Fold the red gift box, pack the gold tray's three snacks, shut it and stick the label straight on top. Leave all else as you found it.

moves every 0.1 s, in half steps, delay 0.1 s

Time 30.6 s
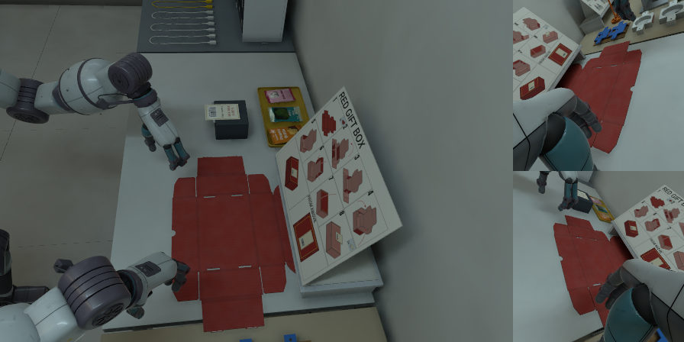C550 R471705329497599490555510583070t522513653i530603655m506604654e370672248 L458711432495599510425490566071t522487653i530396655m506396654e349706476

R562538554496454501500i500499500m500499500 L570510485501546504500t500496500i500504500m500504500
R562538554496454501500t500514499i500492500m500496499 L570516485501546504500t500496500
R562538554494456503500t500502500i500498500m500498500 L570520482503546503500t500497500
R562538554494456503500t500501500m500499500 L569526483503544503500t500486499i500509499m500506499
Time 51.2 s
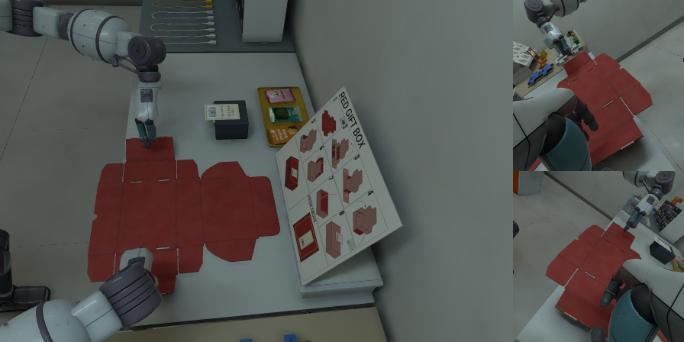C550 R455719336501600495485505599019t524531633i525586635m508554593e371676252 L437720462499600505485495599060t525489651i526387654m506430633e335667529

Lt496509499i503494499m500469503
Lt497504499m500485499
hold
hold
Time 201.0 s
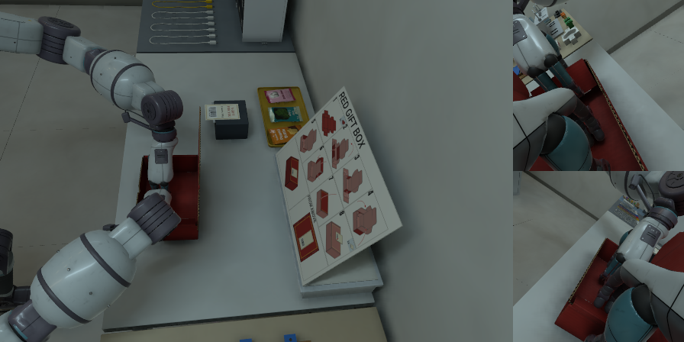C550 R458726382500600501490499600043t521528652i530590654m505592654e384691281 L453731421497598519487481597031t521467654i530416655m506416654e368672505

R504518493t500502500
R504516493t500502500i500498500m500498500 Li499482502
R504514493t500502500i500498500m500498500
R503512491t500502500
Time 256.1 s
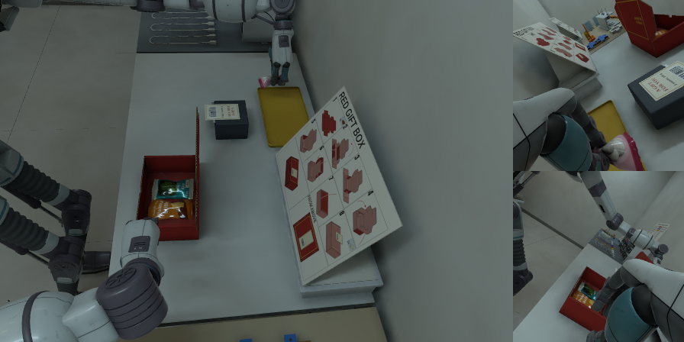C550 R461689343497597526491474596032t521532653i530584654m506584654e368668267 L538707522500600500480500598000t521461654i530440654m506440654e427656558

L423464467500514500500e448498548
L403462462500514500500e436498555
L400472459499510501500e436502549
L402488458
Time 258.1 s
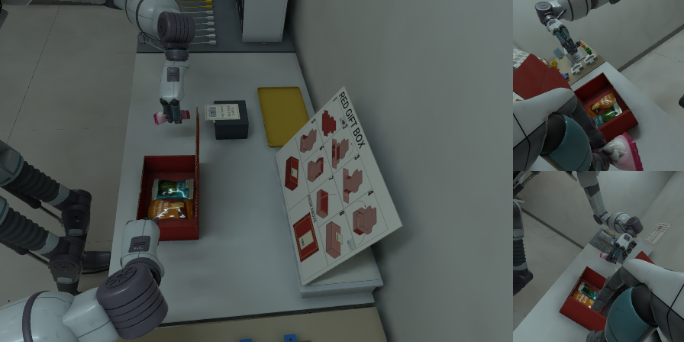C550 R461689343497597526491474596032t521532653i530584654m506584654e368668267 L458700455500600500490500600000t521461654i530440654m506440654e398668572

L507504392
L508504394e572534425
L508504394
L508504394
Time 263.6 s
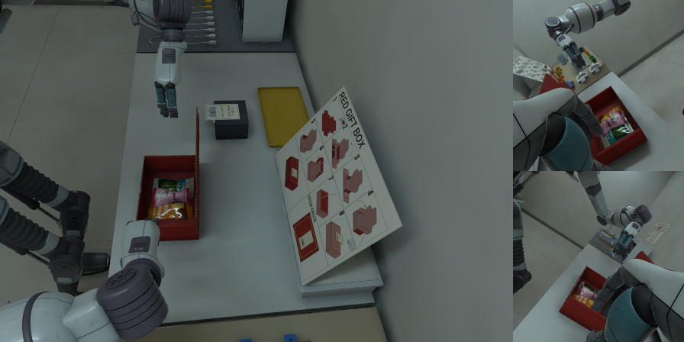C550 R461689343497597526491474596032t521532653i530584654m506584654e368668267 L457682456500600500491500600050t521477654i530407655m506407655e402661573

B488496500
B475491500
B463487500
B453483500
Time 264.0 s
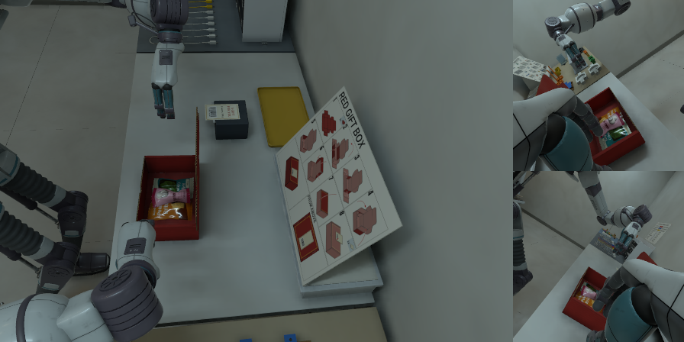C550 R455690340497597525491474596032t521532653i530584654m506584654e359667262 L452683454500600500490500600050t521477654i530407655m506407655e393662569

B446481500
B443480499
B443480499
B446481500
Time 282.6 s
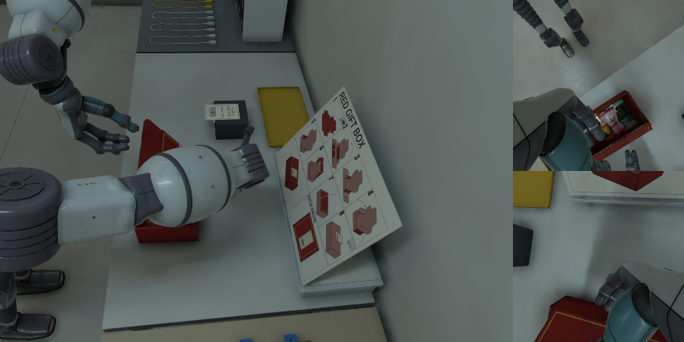C550 R485709413421547540553585505059t521518653i529597654m506598655e429622321 L442666406585552509552415505032t521469653i530416654m506416655e403580503

R487504496501498501500 L525534500500500497500
R487504496 L520522502
R484506499499500501500 L514520503
R492504500499500501500 L509512503e501504499
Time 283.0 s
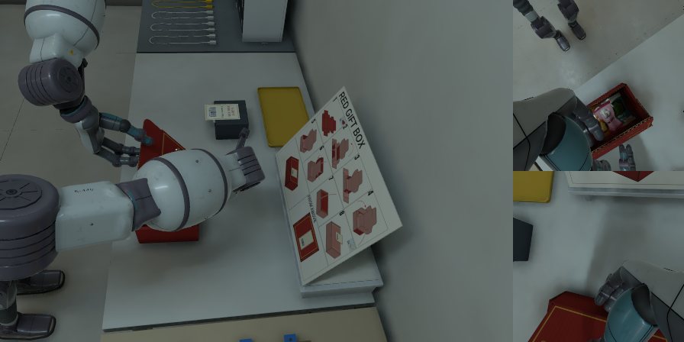C550 R482711412420546539552585506059t521518653i529597654m506598655e429623319 L449675406586550509550413505032t521469653i530416654m506416655e405587501

L504504501e500498497
R500500500 Le499496501
hold
hold
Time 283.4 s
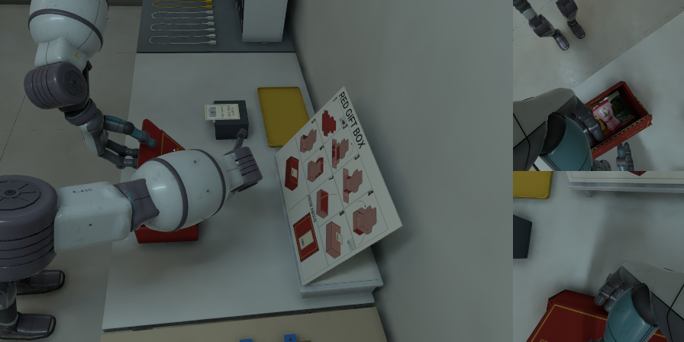C550 R481711412420546539551586505059t521518653i529597654m506598655e428622318 L450677406586550509550413505032t521469653i530416654m506416655e405587501

hold
R500500500 L499500499
R497500500
hold
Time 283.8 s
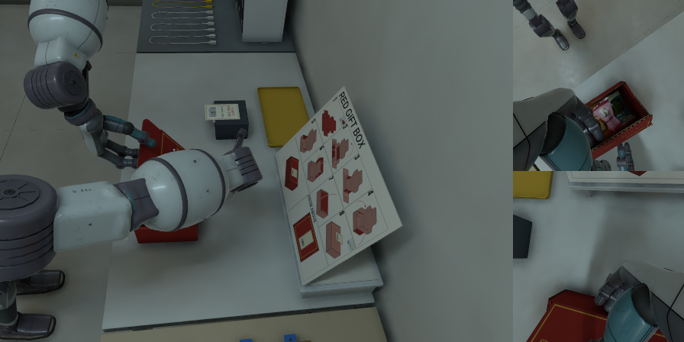C550 R480711412420546539551586505059t521518653i529597654m506598655e428623318 L450677406586550509550413505032t521469653i530416654m506416655e405587500

hold
Rm499501500
hold
R500500500 Lt500497500i500502500m499504499
Lt500496500i500504500m499506499
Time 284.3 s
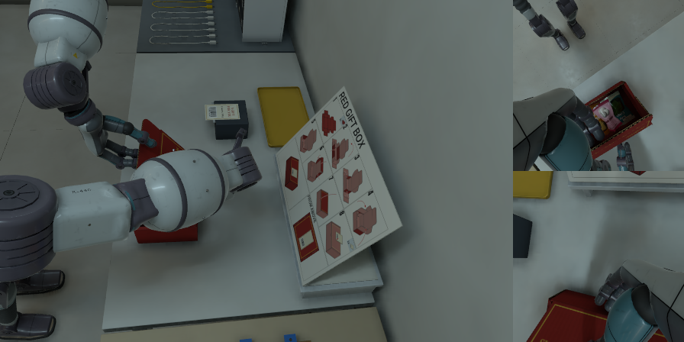C550 R480711412420546539551586505060t521518653i529597654m506598655e428622318 L450677406586550509550413505032t521469653i530416654m506416655e405587500

Lt500496500
Lt500496500i500504500m500504500
Lt500497500i500504500m500504500
Lt500497500i500504500m500504500
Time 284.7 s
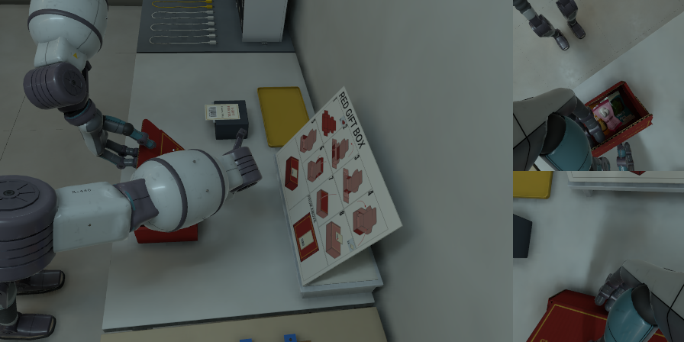C550 R480711412420546539551586505060t521518653i529597654m505599655e428623318 L450677406586550509550413505021t522463653i530422654m505423654e405587500

Lt500497500i500504500m500504500
Lt500496500i500504500m500504500
Lt500496500i500504500m500505500
Lt500496500i500504500m500505500
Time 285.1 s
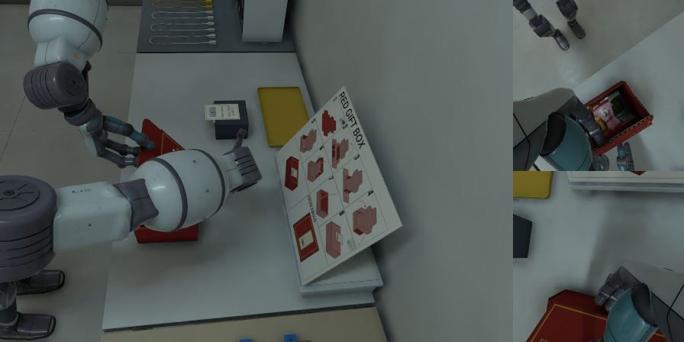C550 R480711412420546539551586505060t521518653i529597654m505599655e428623318 L450677406586550509550413505013t522460653i530426654m505427654e405587500

Lt500496500i500504500m500505500
Lt500496500i500504500m500505500
Lt500496500i500505500m501500500
Lt500501500i500505500
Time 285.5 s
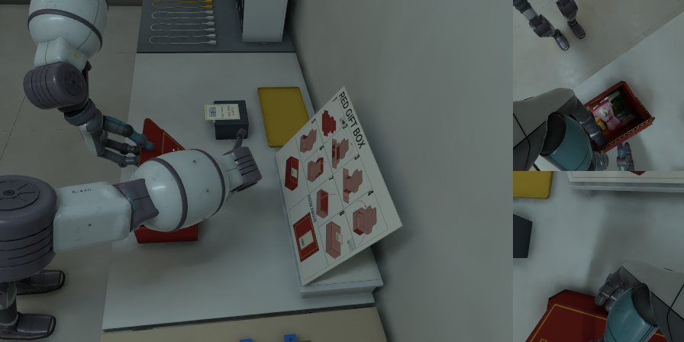C550 R480711412420546539551586505060t521518653i529597654m505599655e428622318 L450677406586550509550413505005t522456653i530431655m505431655e405587500

Lt500499500i500501500m500502499
Rm501499500 Lt501487496i499507497m500507498
Lt502475491i499513494m500510496
Rm500499500 Lt503468487i499519491m501511495
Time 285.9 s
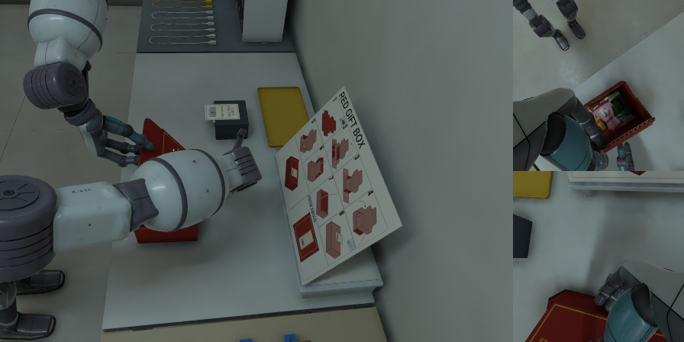C550 R480711412420546539551586505060t521518653i529597654m506598655e428623318 L450677406586550509550413505001t522454653i530433654m506432655e405587500

L497502500501500490500t503471488m501512494
L494506500504500470500i499519491
L490514499505500457500
L484522499503500453500
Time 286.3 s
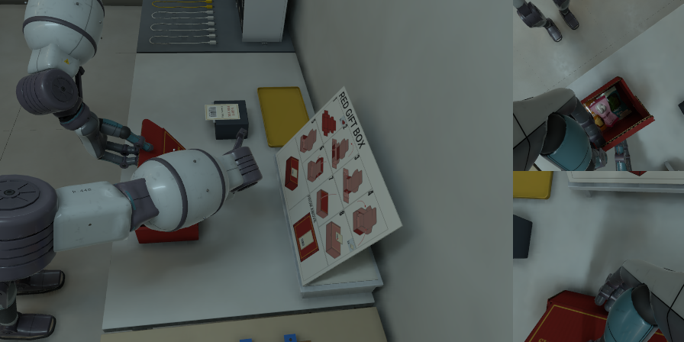C550 R481711412420546539551586505060t522518653i529597654m506598655e428622318 L449678406592538510538407503000t521453652i527433654m506432655e406587499

L483528497503500453500
L484530499505500457500
L487532499504500462500
L490536499502500466500
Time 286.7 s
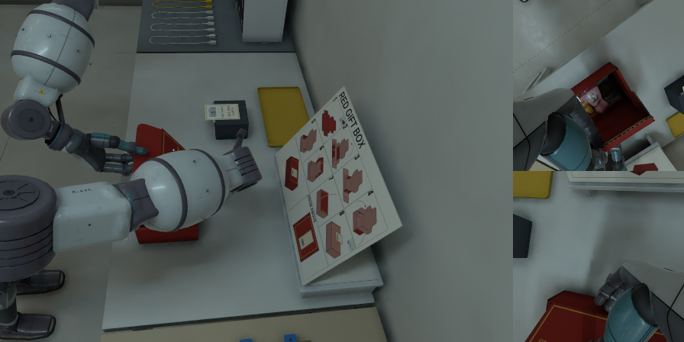C550 R480711412420546539551586505060t521518653i529597654m506598655e428622318 L446683405599504511504400500000t520453653i525434653m506433654e412597488

L493540499502500469500e515578476
L500542500502502472500e507598490
L506544503502500474500e503598497
Rm500498500 L511542503504500476500e497592500
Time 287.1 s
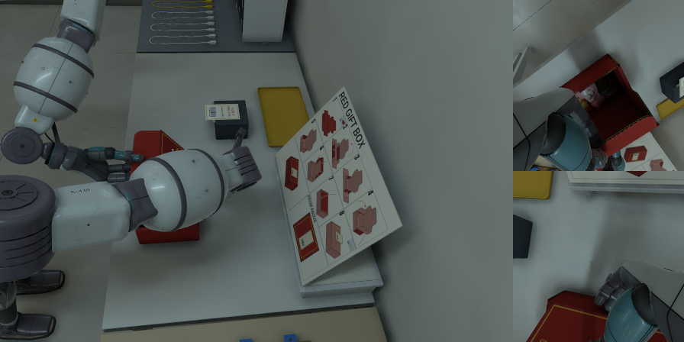C550 R480711412420546539552585505060t521518653i529597654m506599654e428622318 L445689405598485510485401499000t520452652i525435653m506434654e414610485

L514542503504500479500e493586504
L517540503503500483500e487578510
L514532503503500489500e489558512
Rm500498500 L510518501501502496500
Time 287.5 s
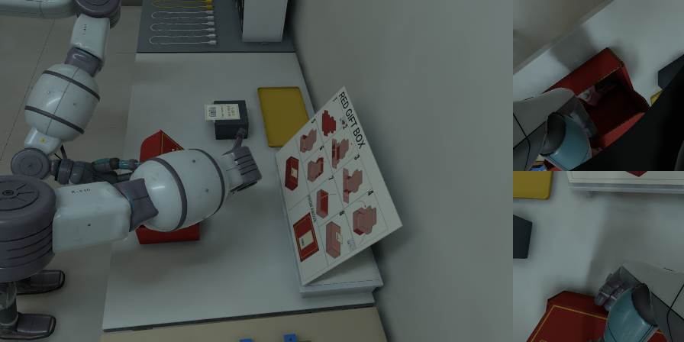C550 R481711412420546539552585505060t521518653i529597654m506599655e428622318 L447696405594469511469405497000t520451652i525434653m506434655e412631486

hold
hold
Rm500497500
Lt503480492i504516493m501509495
R496502504500496500500 L510514501500496503500t501493498i502505499m500503499e496518504
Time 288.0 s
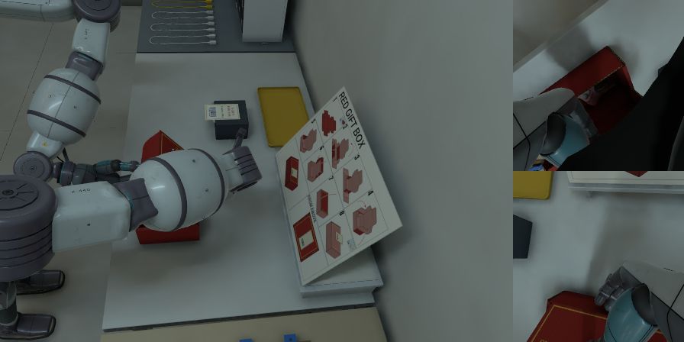C550 R481711412420546539552585505060t521518653i529597654m506599654e428622318 L447696405594468510468405497000t520451652i525434653m506434655e412632486

R492502506501494499500 L514522503500494506500t500501500i499500500m500499500e490536510
R492502506501496496500 L513524504500496514500i498499500e485536524
R492500503501498496500 L507518501499498521500t500498499e486518529
R490500502501500493500m499497500 L500510503498500528500t500496499i499499499m500498500
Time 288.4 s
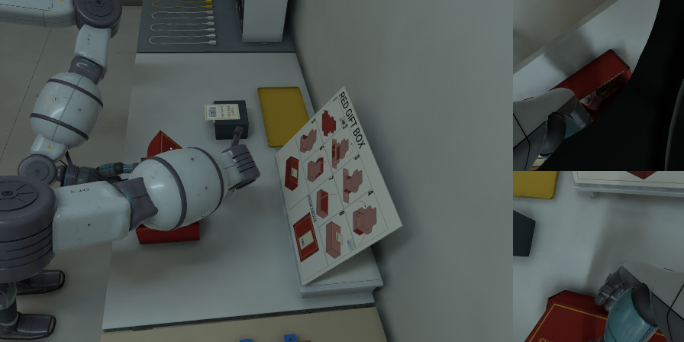C550 R480711412421549537555583507060t521518653i529597654m506598654e428622318 L449700406595473513473404497006t520459653i526432654m506433655e410637488

R492502500501500490500 L494508500498500534500t500496498i499498499m500497500
R492502500501500490500 L494506500496500541500t501500499i500494499m500490500
R490504502501500490500 L494506500494500547500t501504499i501490499m500485500
R489504500503502489500 L492506500494500552500t502508499i503487499m500482499
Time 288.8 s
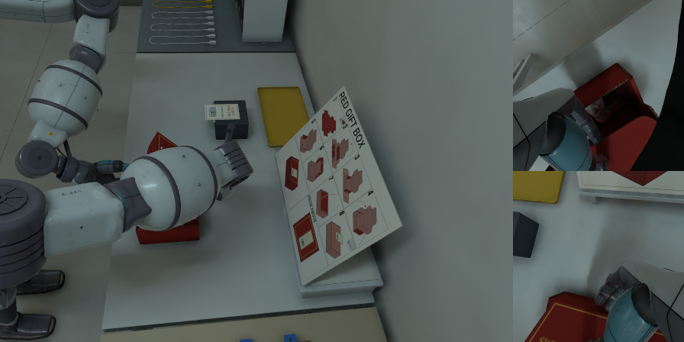C550 R479711412425554537561579508059t522518653i529597654m505598655e428620314 L447702405599498514498400500017t520462653i525425654m506425655e408636494

R489506500503502486500 L490508502494500558500t502509499i503487499m500490499
R486506500501500484500e494478477 L489508500493500560500t502507500i504495501m500498500
R486506500501500482500 L487510499492498557500t502505500i503501501m500503500
R486506500502500480500m500499500 L487514502492498554500t502503501
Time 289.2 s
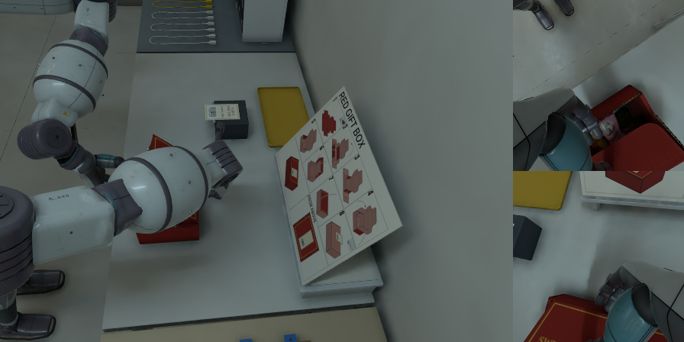C550 R478711412432562538570571509059t522518653i529597654m505596654e426615308 L442706405590542513541409505037t521471652i530413654m506414655e406631502

R486508500502500480500m501500500 L486520500492500551500e495494517
R487508499502500480500t498500500 L490522499492500543500m500501500
R487508499502500477500 L493522499495500534500
R487508499504500476500 L492526500496500527500t501502502
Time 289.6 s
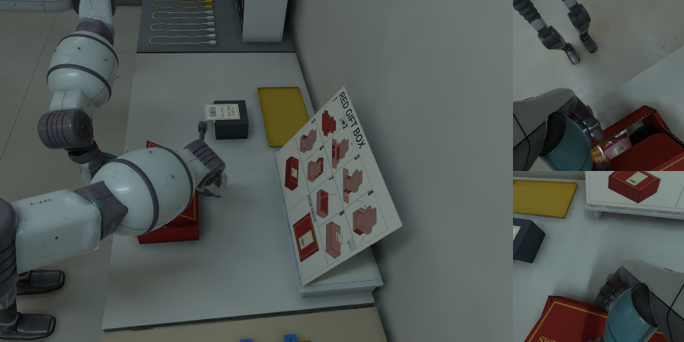C550 R476713412442572539580559511059t522518653i529597654m506597654e424611302 L437711404573567510566426509034t522470652i530415654m506415654e405632504

R487508499504500476500m500501500e491472480 L493528499498500523500
R487508499502500477500t497500499 L494528500497500517500
R489506500502500477500 L497524500496500513500t500504501
L500516500497500509500
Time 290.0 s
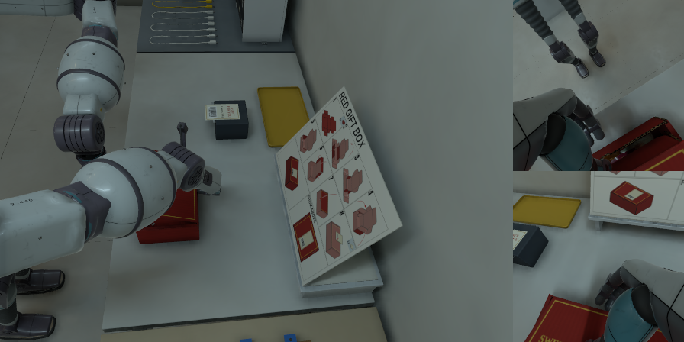C550 R475713412453578541588546512059t522519653i529597654m506598654e422607299 L435716404566575509574434510032t523468653i530415654m506416654e405635504

R496506499m499501500 Lt499506501
hold
Lt498507501
Rt497498501
Rm500499500
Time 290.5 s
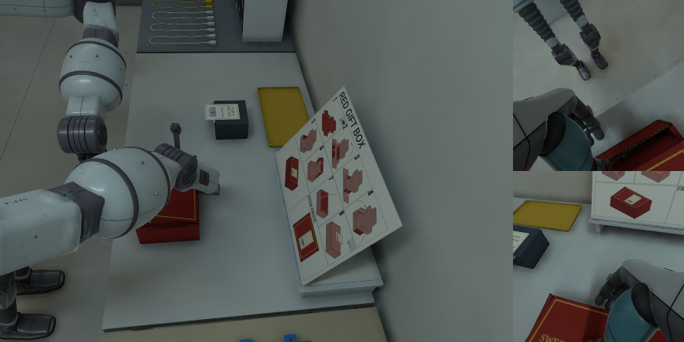C550 R474714412456580541590543512059t522519652i529597654m505599654e422605298 L435718404564576509576435510032t523468653i530415654m506416654e404636504

Lt498508501
Lt498508500
R496508499501500493500t497497500e497502494 L500500500t498513500i500496501m500496500
R493510499503500486500e491514480 L492500500t498516500i500494501m500494500
R487514499502500480500t497497500e490516476 L480496498499500499500t498517500
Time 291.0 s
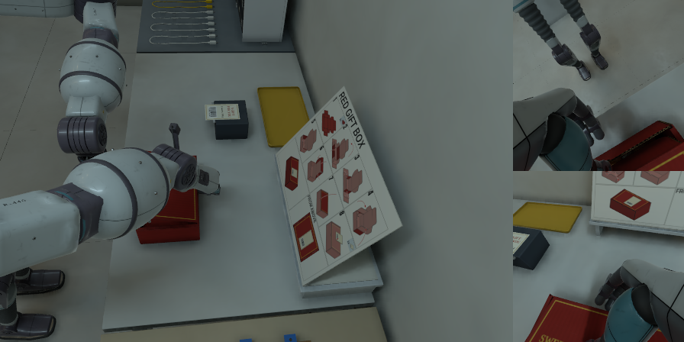C550 R475713412460581542591539513059t522518653i529597654m505598654e421606296 L433718404564576509576436510040t521473653i530412655m506412654e404636504

R486516497502502477500e490512479 L472492495500500494500t498514500
R487514499502500474500t496497500 L463472498501500493500t499512500
R489512500504500473500 L452446504503500491500t500504500
R489514500504500476500 L454434522503500491500t501492501
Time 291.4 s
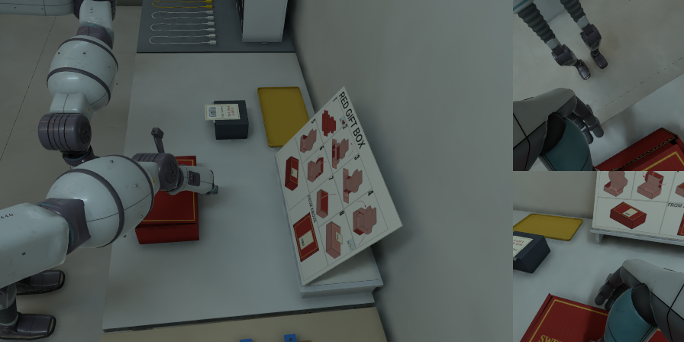C550 R473716411474586544597522513061t520517653i529597654m505598654e419609291 L425712404568573510572431510056t520486653i530410655m506410655e404633505

R490512499502500477500 L468434544500500492500t501489501
R497496500503500489500t498500500e491516483 L480438564501500493500t501490500
R509476503500500508500 L486440575501500493500
R517464505499500516500t499500500 L493452560
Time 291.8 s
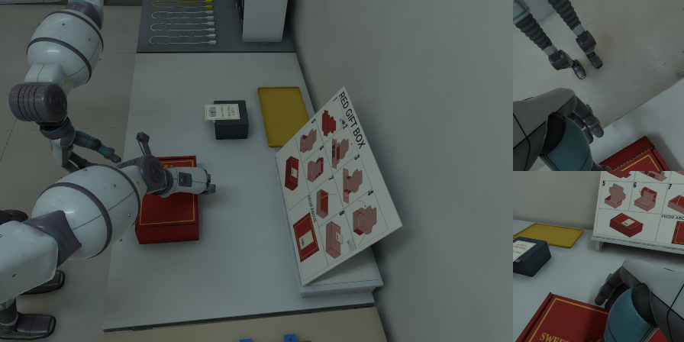C550 R473714411479587545598517514061t519516653i529597654m505598654e418610289 L420697416573568510567426509045t521475653i530410655m506410655e398625518

R511474503t502501500 L496476530
hold
R501500496t502501500 L500502494501500499500
L501500496501500499500
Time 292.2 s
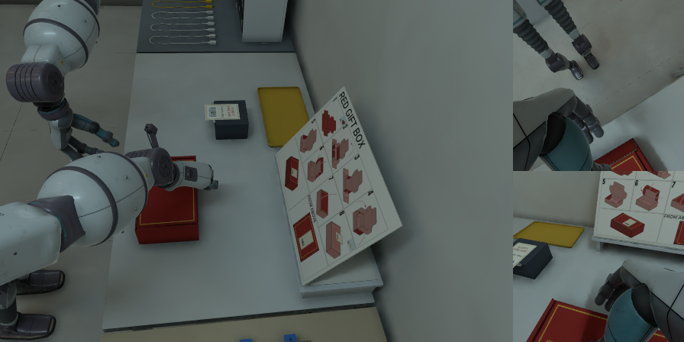C550 R474711411476586544597520513060t521517653i529597654m505598654e418606291 L419694419574567510566426509044t521474653i530410655m506410655e396623521

hold
hold
hold
R499500501 L501500501
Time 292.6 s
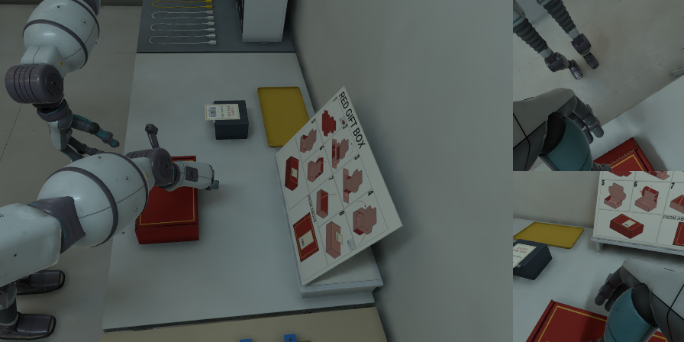C550 R474711412476586544597520513060t521517653i529597654m505598654e418606291 L419694420574567510566426509044t521474653i530410655m506410655e396623521

hold
R501500501
hold
hold
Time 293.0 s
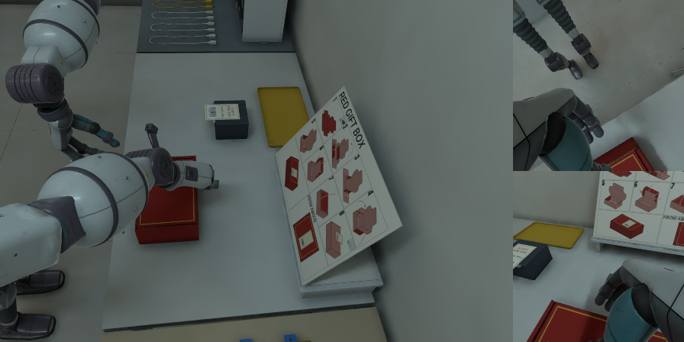C550 R474710412476586544597520513060t521517653i529597654m505598654e418606291 L419694420574567510566426509044t521474653i530410655m506410655e396623521

R501474473499492499500t500499500i500502500m500501500 L527504532e481490529
R503452448497480494500e472470454 L556506563500500497500e460484553
R505458446496468490500e471478455 L565504574500500494500
R499484455494460492500e483484475 L561506567
